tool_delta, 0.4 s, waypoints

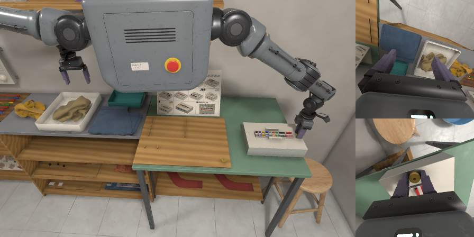R 644 845 857, -1 100 0, -21 0 -98, 33. L -522 549 966, 0 100 0, -100 0 -2, 94. Base. Camera 926, -2 64 77, 100 3 0

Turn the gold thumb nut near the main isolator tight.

R500501500500501458467 L500500500
